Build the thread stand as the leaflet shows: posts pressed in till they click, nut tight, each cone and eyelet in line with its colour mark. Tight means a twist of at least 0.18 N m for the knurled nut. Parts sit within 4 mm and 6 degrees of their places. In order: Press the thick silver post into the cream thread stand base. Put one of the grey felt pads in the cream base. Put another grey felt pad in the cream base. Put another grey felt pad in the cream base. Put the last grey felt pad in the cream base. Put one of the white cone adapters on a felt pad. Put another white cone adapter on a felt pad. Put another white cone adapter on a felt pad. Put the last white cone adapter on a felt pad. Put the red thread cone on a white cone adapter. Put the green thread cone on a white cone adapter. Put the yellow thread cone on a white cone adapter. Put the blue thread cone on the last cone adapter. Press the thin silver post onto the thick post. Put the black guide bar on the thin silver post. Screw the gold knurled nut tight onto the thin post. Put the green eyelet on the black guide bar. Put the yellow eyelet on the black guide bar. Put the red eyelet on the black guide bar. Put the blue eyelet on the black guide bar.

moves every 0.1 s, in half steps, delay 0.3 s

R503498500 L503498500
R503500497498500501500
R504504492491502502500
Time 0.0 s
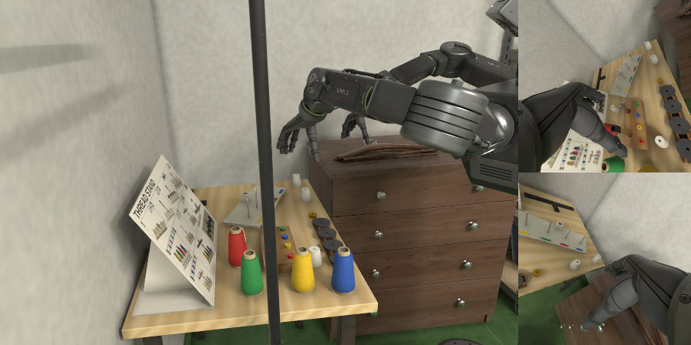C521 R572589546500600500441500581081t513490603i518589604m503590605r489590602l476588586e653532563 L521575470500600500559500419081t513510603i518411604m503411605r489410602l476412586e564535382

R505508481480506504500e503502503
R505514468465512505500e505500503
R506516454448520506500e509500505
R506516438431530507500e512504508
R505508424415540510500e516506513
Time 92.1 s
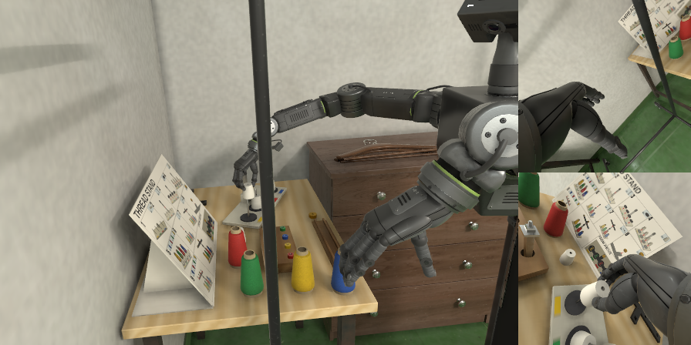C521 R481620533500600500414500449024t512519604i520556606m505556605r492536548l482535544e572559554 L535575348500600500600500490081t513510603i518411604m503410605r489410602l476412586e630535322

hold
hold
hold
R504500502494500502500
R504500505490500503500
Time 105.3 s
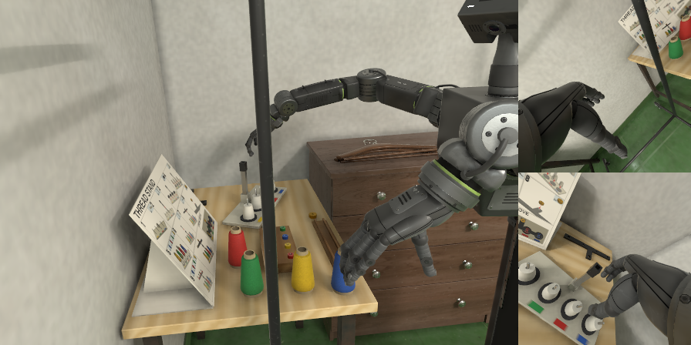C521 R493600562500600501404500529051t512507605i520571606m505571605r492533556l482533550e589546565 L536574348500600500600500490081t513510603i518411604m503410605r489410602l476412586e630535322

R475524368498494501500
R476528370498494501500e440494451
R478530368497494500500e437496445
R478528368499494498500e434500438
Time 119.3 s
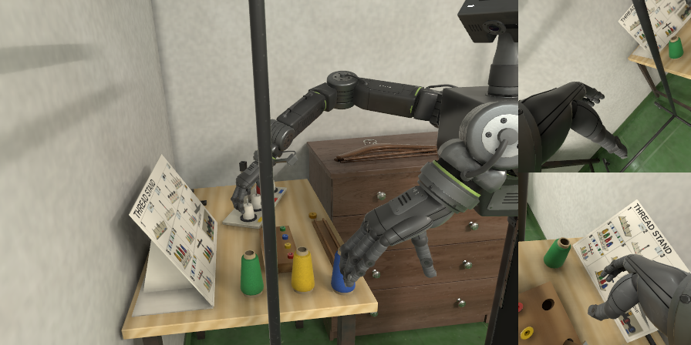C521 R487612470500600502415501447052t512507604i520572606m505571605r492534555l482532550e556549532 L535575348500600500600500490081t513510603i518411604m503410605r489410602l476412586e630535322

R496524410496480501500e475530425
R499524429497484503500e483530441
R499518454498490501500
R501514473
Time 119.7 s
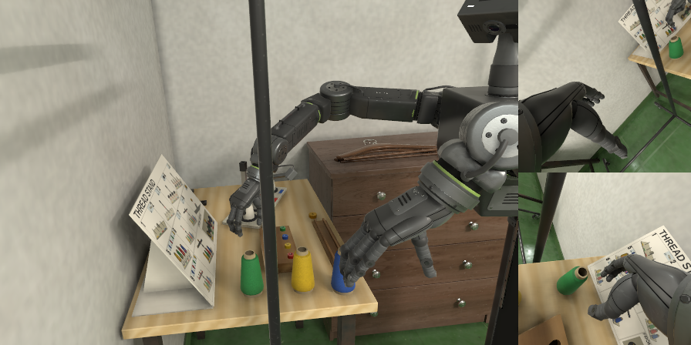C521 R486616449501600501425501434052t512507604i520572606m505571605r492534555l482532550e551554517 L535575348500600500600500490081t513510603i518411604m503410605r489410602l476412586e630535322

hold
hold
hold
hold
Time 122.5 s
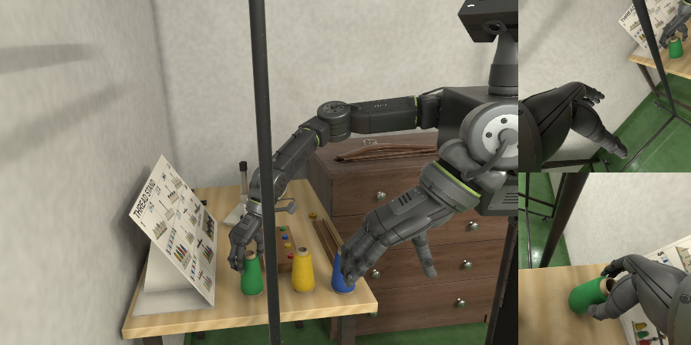C521 R485632441500600500429500429052t512507604i520572606m505571605r492534555l482532550e549565511 L535575348500600500600500490081t513510603i518411604m503410605r489410602l476412586e630535322

Ri500495500m500494500
Ri500495500m500495500
Ri500494500m500499500
Ri500494500
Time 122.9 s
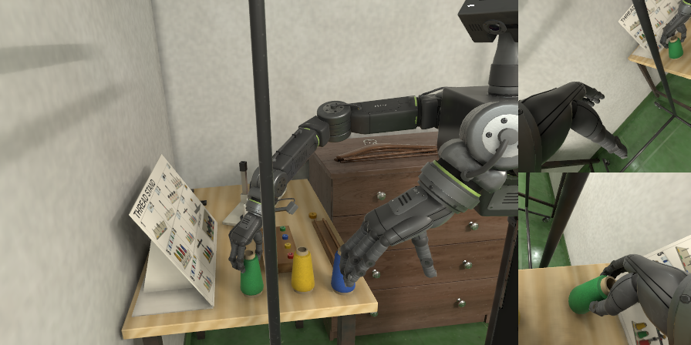C521 R485632441500600500429500429042t512511605i520566606m505564606r492534555l482532550e549565511 L535575348500600500600500490081t513510603i518411604m503410605r489410602l476412586e630535322

Rt500501500i500498500m500498500
Rt501507500i499498499m500496499
R503492503t501512499i499496499m500494498r500500497l500501498
R505484503t501514498i499494498m500494497l501500498
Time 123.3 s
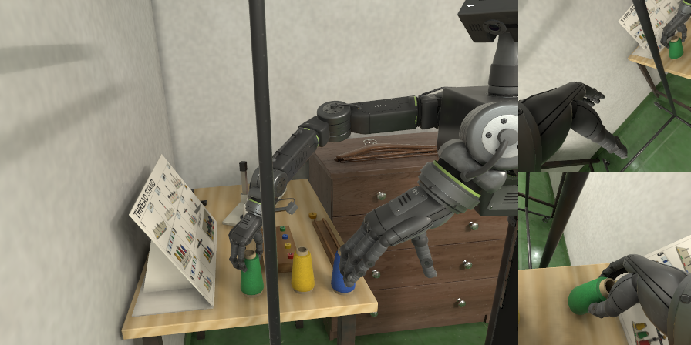C521 R485632441500600500429500429040t512509605i520561606m505562606r492534555l482532550e549565511 L535575348501600500600500490081t513510603i518411604m503410605r489410602l476412586e630535322

R509468508t501511499m500495499l501500498
R518454516t500509499i500494499m500495499r500500498l501500498e503464526
R529442533r500500498e510452546
R542436548t500511498m500494498r500500498l500500498e516446564
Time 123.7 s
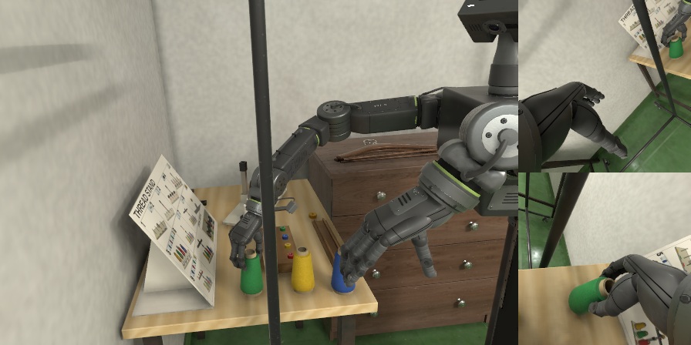C521 R485631441500600500429500429038t513511605i520561605m505561605r492534553l482533548e549563512 L535575348501600500600499490081t513510603i518411604m503410605r489410602l476412586e630535322

R558440568t501512498i499494499r500500498l500500498e527444584
R568448584t501514498i499493499m500493498r500500498
R574458597r500500498l500501498
R574470607r500501498
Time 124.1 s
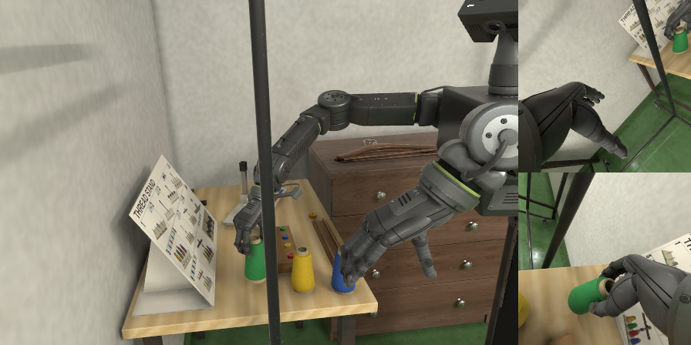C521 R490621447500600500429500430038t512511604i521561605m505560605r492534551l483533546e552554522 L535575348501600500600500490081t513510603i518411604m503410605r489410602l476412586e630535322

R570478614
R563482619e575486601
R553482622
R543482625m500494498r500501499l500501499
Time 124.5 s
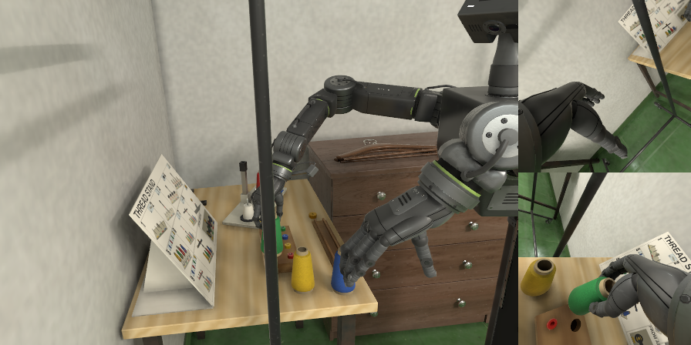C521 R502615463499600500429499430037t512511604i520561606m505560605r492534548l482534544e562549541 L535575348500600500600500490081t513510603i518411604m503410605r489410602l476412586e630535322

R531484630
R519482631
R508482633e573514554
R495482633e564514543
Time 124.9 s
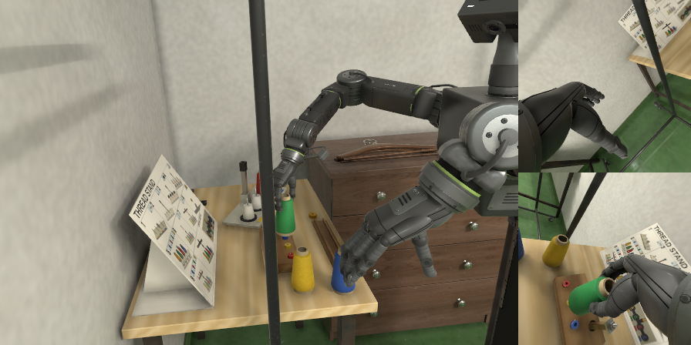C521 R511612484499600500429500430037t512511604i520561606m505560605r492535548l482534543e576549557 L535575348500600500600500490081t513510603i518411604m503410605r489410602l476412586e630535322

R483482630e548514530
R471484629e535512521
R462484627e515508509
R453484623
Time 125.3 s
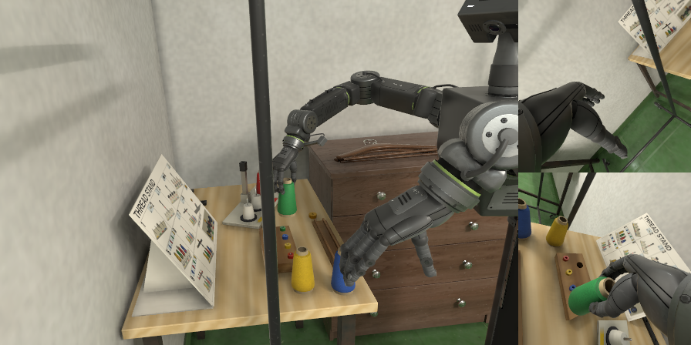C521 R511609506500600500429500429037t512511604i520561606m505560605r492536547l482535543e588551565 L536575348500600500600500490081t513510603i518411604m503410605r489410602l476412586e630535322

R444486618
R437488613
R435494604
R437500593501500502500
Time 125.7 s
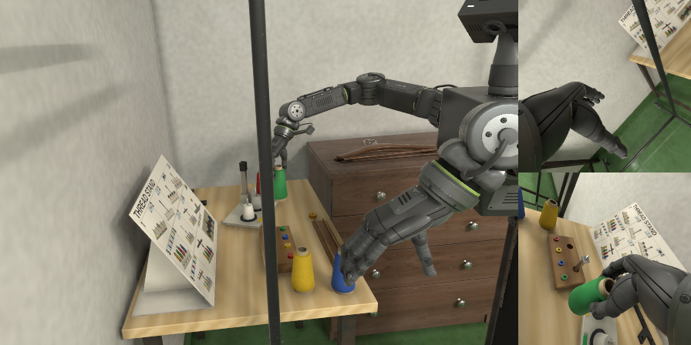C521 R504607528501600500429500429037t512511604i520561606m505560605r492536547l482535543e589553566 L535575348500600500600500490081t513510603i518411604m503410605r489410602l476412586e630535322

R445506575
R457510558
R472510538
R484508521
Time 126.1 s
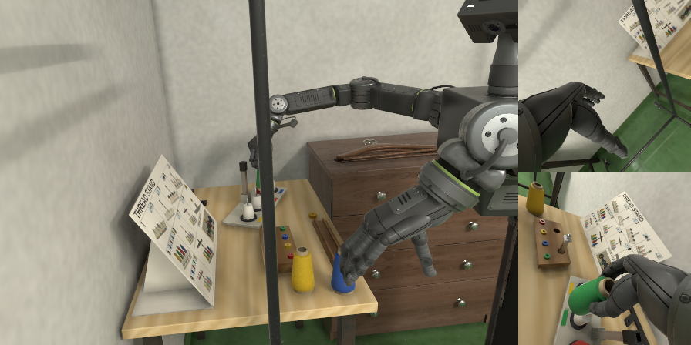C521 R492606547501600499430500429037t512511604i520561606m505560605r492536547l482535543e580556561 L535575348500600500600500490081t513510603i518411604m503410605r489410602l476412586e630535322

R492504509
hold
hold
hold
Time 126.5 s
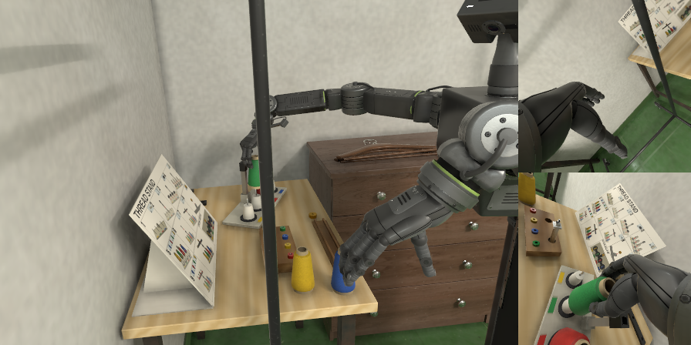C521 R488608552500600499430500429037t512511604i520561606m505560605r492536547l482535543e575558557 L535575348500600500600500490081t513510603i518411604m503410605r489410602l476412586e630535322

hold
hold
hold
hold
hold
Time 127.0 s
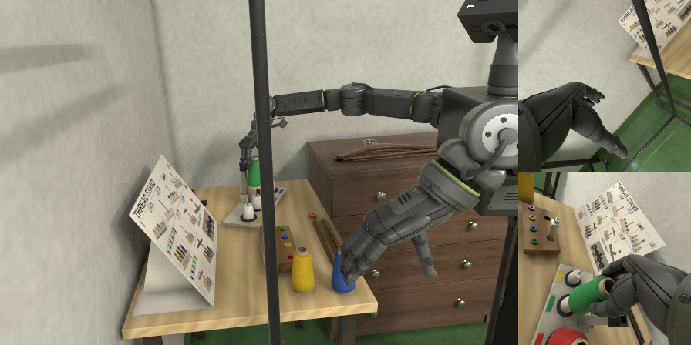C521 R488608552500600500429500429037t512511604i520561606m505560605r492536547l482535543e574558556 L535575348500600500600500490081t513510603i518411604m503411605r489410602l476412586e630535322

hold
R503498497
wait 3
R500500500499500498500
R497500497498500494500
R497504497
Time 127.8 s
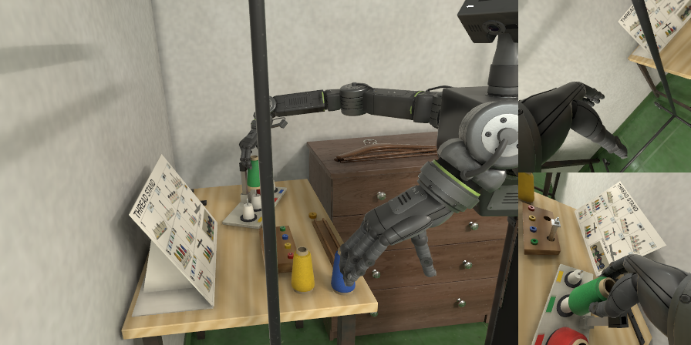C521 R488608552500600500429500429037t512511604i520561606m505560605r492536547l482535543e575558557 L535575348500600500600500490081t513510603i518411604m503410605r489410602l476412586e630535322

R500508497
R503512500
R503518500
R503534500
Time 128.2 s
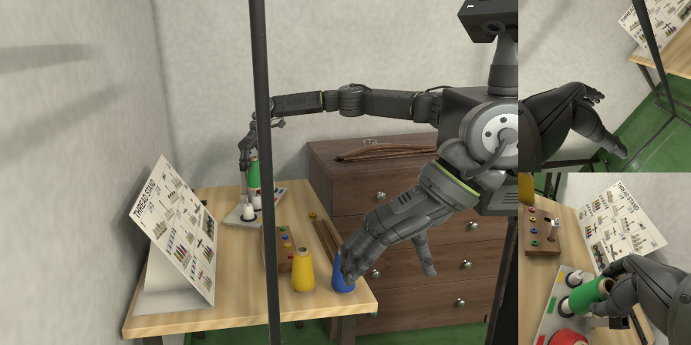C521 R487609551503600499429501429037t512511604i520561606m505560605r492536547l482535543e572559555 L535575348501600500600500490081t513510603i518411604m503410605r489410602l476412586e630535322

R502552499e492520491
R503568500t502514498r499501499
R503574500
R503566500
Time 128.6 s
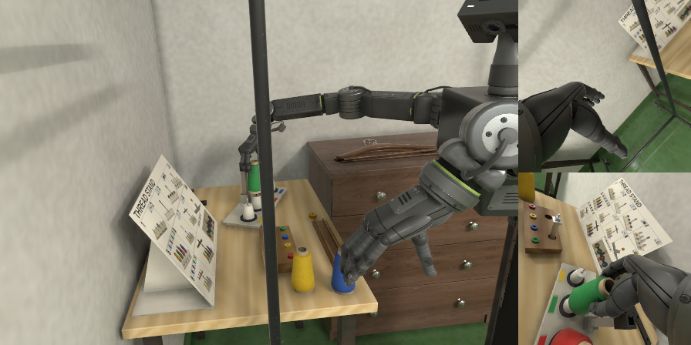C521 R487614551503600499429501429037t512511604i520561606m505560605r492536547l482535543e572561554 L536575348500600500600500490081t513510603i518411604m503410605r489410602l476412586e630535322

R503548500
R503526500
hold
hold
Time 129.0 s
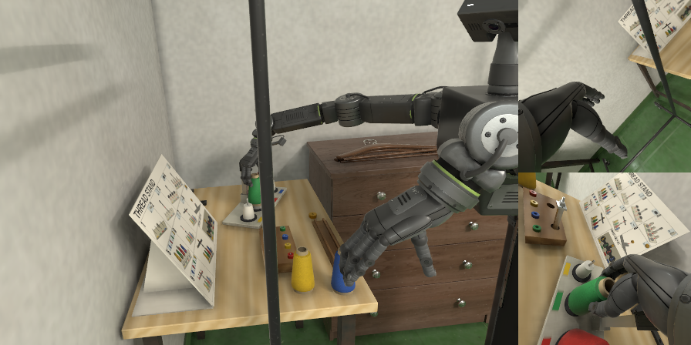C521 R487626551503600499429501429037t513511604i520561606m505560605r491536547l482535542e570567552 L535575348501600500600499490081t513510603i518411604m503410605r489410602l476412586e630535322

hold
R502500499t500507499i499496499m500497499
Rt500499500i500499500m500499500
Ri500501500m500501500
Rt500499500i500502500m500502500
Rt500499500i500503500m500503500
R503498500t500498500i500503500m500503500
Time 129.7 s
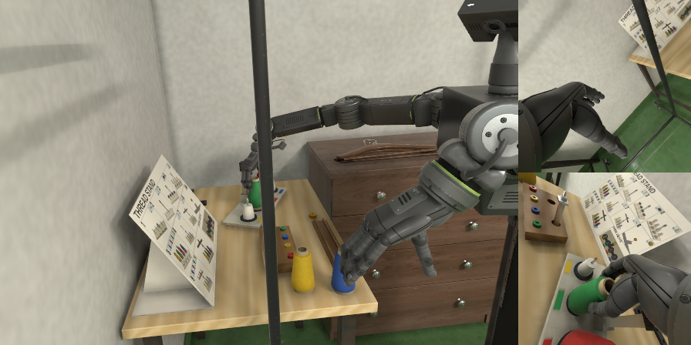C521 R487628551503600499429501429041t513508604i520562606m505561605r491536547l482535542e570568552 L535575348500600500600500490081t513510603i518411604m503410605r489410602l476412586e630535322

R503492500t500494500i500510500m500509500r500499503l500499502
R503482497t500495500i500508500l500499504
R507468487t500499500r500498506l500499503
R511456473500502500500t500503500r500500504l501499505
R519450451500504500500m500501500e533456535
R526450427498506501500r500500502l501499503
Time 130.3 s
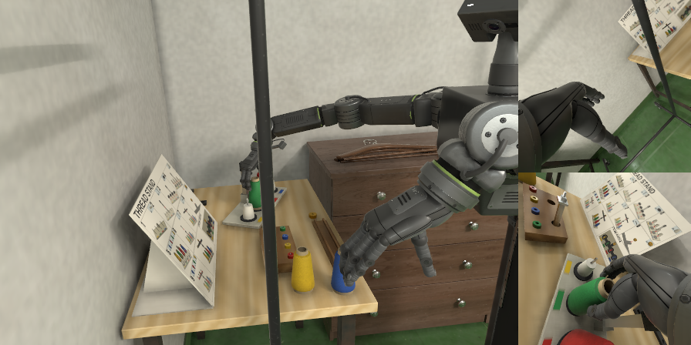C521 R487626551503600499429501429054t513504604i520571606m505570605r491535549l482534545e571566553 L535575348501600500600499490081t513510603i518411604m503410605r489410602l476412586e630535322

R534460403498508501500
R539472383498508501500l500500501
R542484371498510501500r500500501
R542492365498510501500e508466504
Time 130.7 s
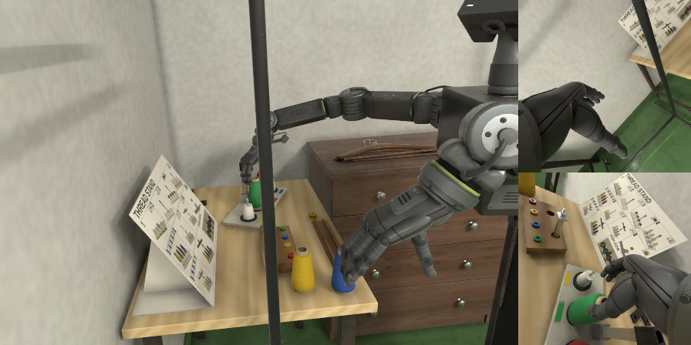C521 R490618542502600500428501431052t513507604i520571606m505571605r491535554l482533549e577559559 L535575348500600500600500490081t513510603i518411604m503410605r489410602l476412586e630535322

R541496363498508501500e492460491
R540496362498508501500r500499501
R540498362500508500500
R540498362500508500500
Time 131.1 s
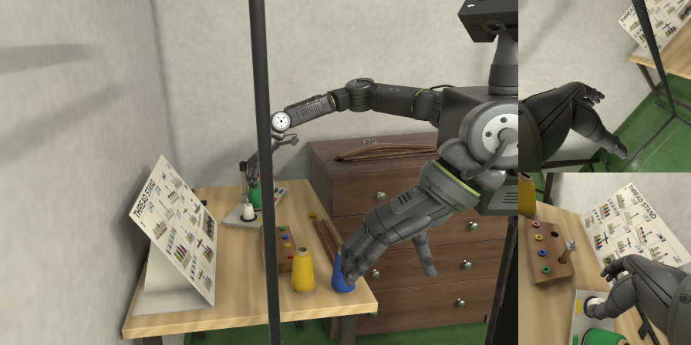C521 R496616520501600500423501436052t513507604i520571606m505571605r491535555l482533550e580553560 L535575348500600500600500490081t513510603i518411604m503410605r489410602l476412586e630535322

R541498363500508500500
R538498363498510501500e449470444
R538500363497510500500e445476436
R538500363498510501500
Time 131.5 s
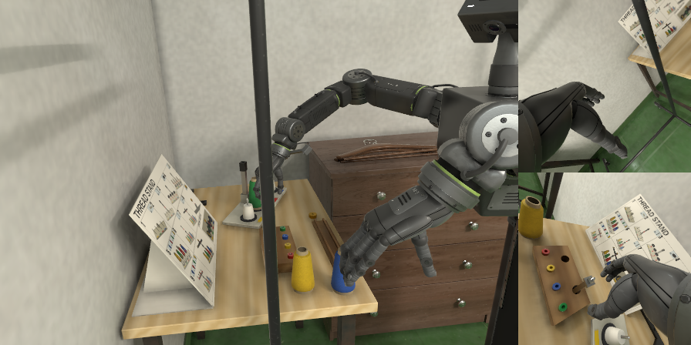C521 R502616497501600501421501439052t513507604i520571606m505571605r491534556l482533550e574546554 L535575348501600500600499490081t513510603i518411604m503410605r489410602l476412586e630535322

R538500363498510501500
R538502366498510501500
R536506373498508501500e445510413
R533510383498508501500e450512414
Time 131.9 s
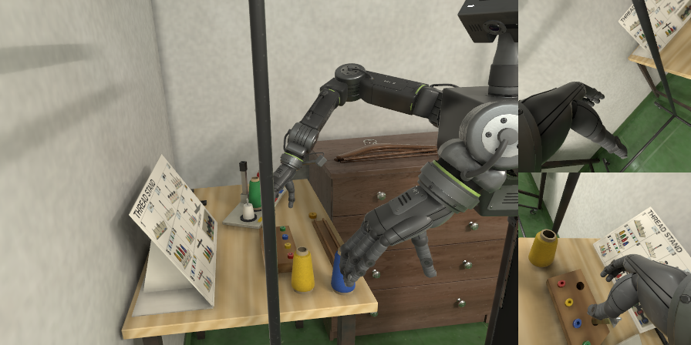C521 R509616473501600501417501444052t513507604i520571606m505571605r491534556l482533550e564543543 L535575348501600500600499490081t513510603i518411604m503410605r489410602l476412586e630535322

R528512402498506501500e460514422
R523514424e471516439
R516512450498504501500
R513510471
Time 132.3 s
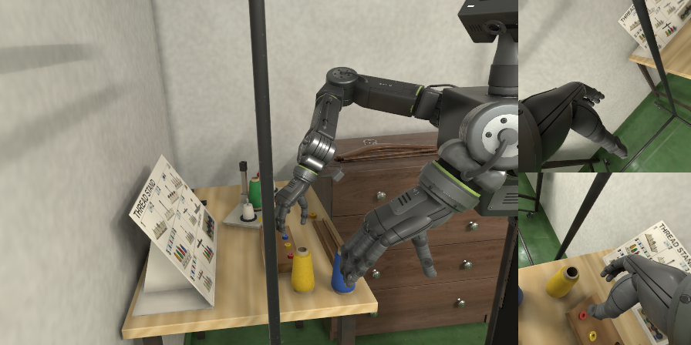C521 R514617451500600501414501448052t513507604i520571606m505571605r491534556l482533550e556545529 L535575348501600500600499490081t513510603i518411604m503410605r489410602l476412586e630535322

R507506487
R505502496500500500500
hold
hold
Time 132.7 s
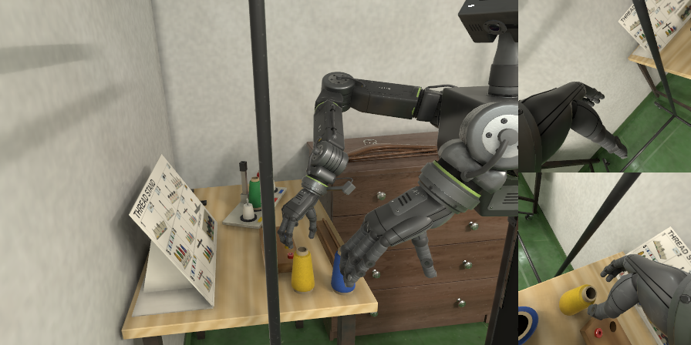C521 R517619442500600500413500450052t513507604i520571606m505571605r491534556l482533550e553547523 L535575348500600500600500490081t513510603i518411604m503410605r489410602l476412586e630535322

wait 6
R501500504
hold
hold
R501498502
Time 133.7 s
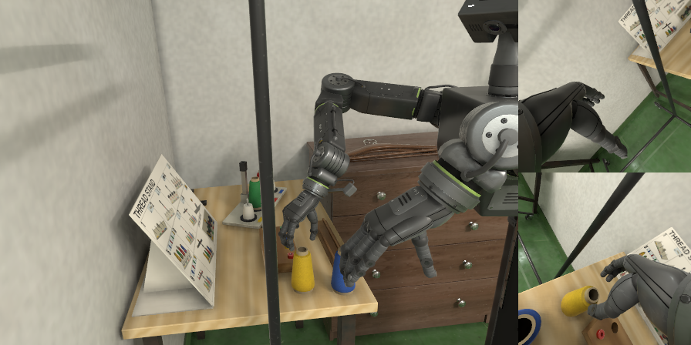C521 R517619442500600500413500450052t513507604i520571606m505571605r491534556l482533550e553547523 L535575348500600500600500490081t513510603i518411604m503410605r489410602l476412586e630535322

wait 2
R504514499
R506530501
R506546501
R504554502
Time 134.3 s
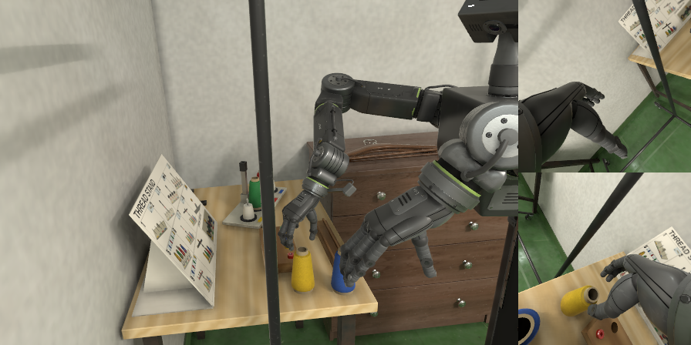C521 R517620442500600500413500450052t513507604i520571606m505571605r491534556l482533550e553547523 L535575348500600500600500490081t513510603i518411604m503410605r489410602l476412586e630535322

R503552500
R503544500
R501528502e496516493
hold
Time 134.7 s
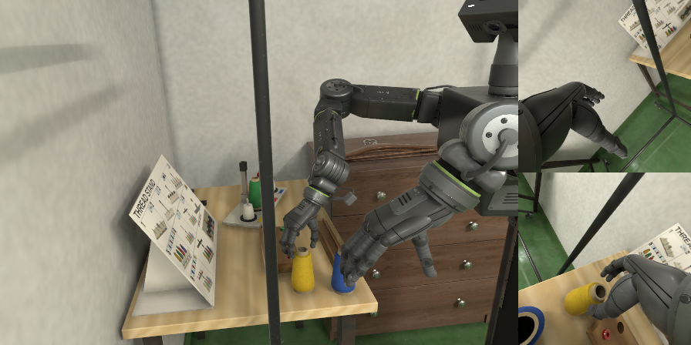C521 R517629442500600500413501450052t513507604i520571606m505571605r491534556l482533550e552554522 L535575348500600500600500490081t513510603i518411604m503411605r489410602l476412586e630535322

hold
hold
hold
Rt499506500i499496500m500495500
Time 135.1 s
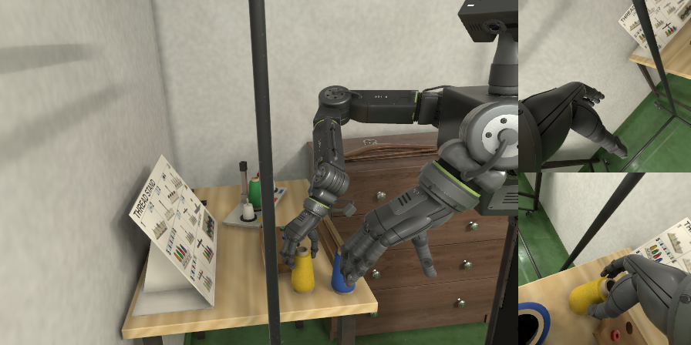C521 R517632442500600500413500450052t513507604i520571606m505571605r491534556l482533550e551556521 L535575348501600500600499490081t513510603i518411604m503410605r489410602l476412586e630535322

hold
Ri500496500m500495500
Rt500499500i500495500m500495500
Rt500499500i500495500m500495500
Ri500495500m500495500
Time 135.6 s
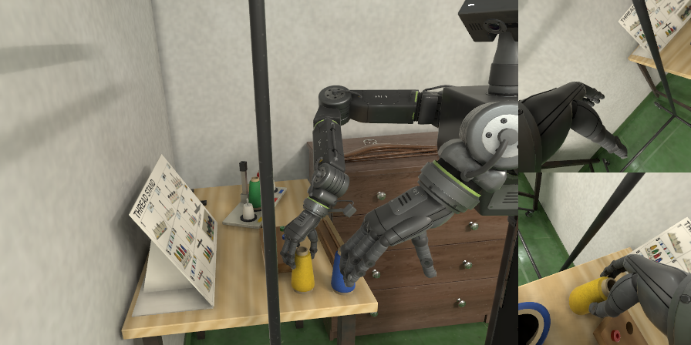C521 R517632442500600500413500450043t512511604i520567606m505566605r491534556l482533550e551556521 L535575348500600500600500490081t513510603i518411604m503410605r489410602l476412586e630535322

Ri500494500m500497500
Ri500494500m500500499
Rt500504500i500498499m500498499
R504498502t501509500i500498499m500497499r500500499l500500499
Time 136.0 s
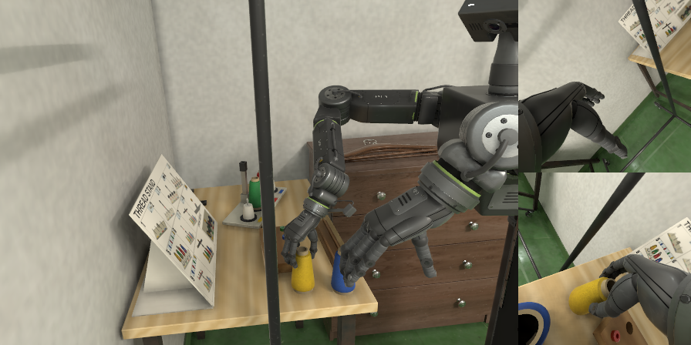C521 R517632442500600500413500450041t512509604i520562606m505562606r491534556l482533550e551556521 L535575348501600500600500490081t513510603i518411604m503411605r489410602l476412586e630535322

R503492503t501512499i499497499m500495499r500500497l501500498
R500482503t501510499
R494468508i499495499m500495499l501500498
R487454516t500509499i500494499r500500498l501500498
R472442528r500500498
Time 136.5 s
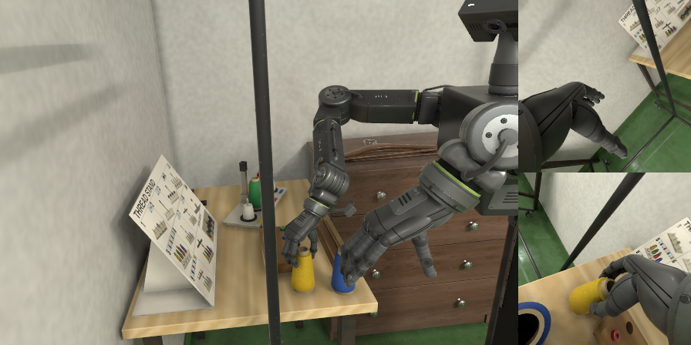C521 R517632442500600500413500450039t513511605i520562605m505562605r491534554l482533549e552555521 L535575348501600500600500490081t513510603i518411604m503410605r489410602l476412586e630535322

R456436544t500511499m500494499r500500498l500500498
R440440562t500513499i499494499r500500498l500500498e519456533
R428448577m500493498r500500498e522462536
R420458589r500500498l500501498e522472536
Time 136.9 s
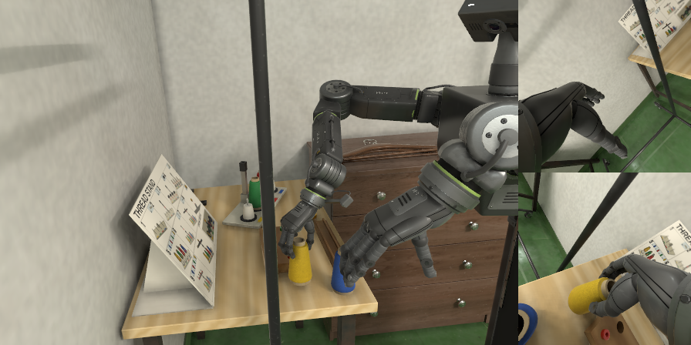C521 R514624445500600500413500450038t513511604i520561605m505562605r492534551l483533546e553549525 L535575348500600500600500490081t513510603i518411604m503411605r489410602l476412586e630535322

R419468597t501513498r500501498
R423474604
R428478611
R434478616
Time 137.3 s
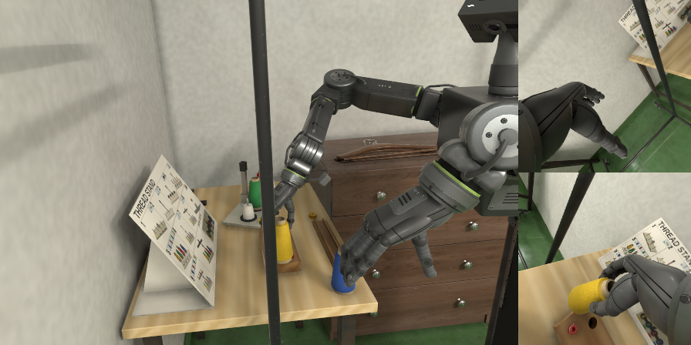C521 R501616458500600500413501450038t512511605i520561605m506562605r492533549l482533544e557544531 L535575348500600500600500490081t513510603i518411604m503410605r489410602l476412586e630535322

R441478618
R449478621r500501499l500501499e522518539
R457478625e523516538
R467480627
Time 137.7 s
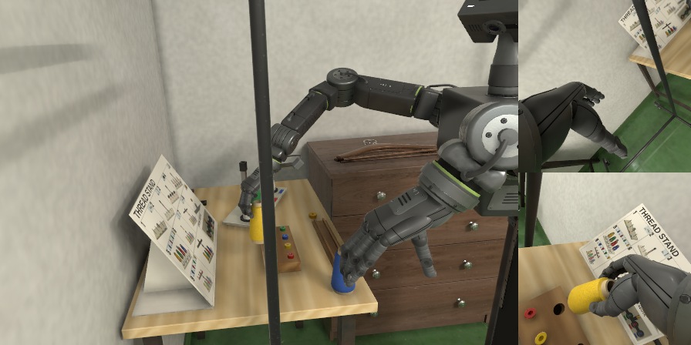C521 R488612477501600500413501450038t513511605i520561605m506562605r492534548l482534544e561546539 L535575348500600500600500490081t513510603i518411604m503411605r489410602l476412586e630535322

R477480630
R487482632
R494484632
R499488625e525514531
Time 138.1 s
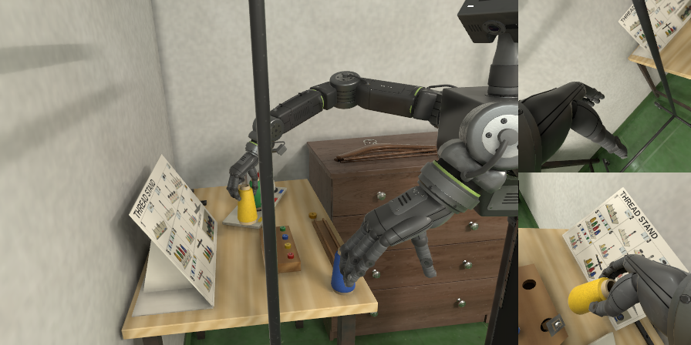C521 R481609498500600500413500450038t513511605i520561605m506562605r492535547l482535543e565550546 L535575348500600500600500490081t513510603i518411604m503410605r489410602l476412586e630535322

R505494614
R509498596
R509504575
R508506551
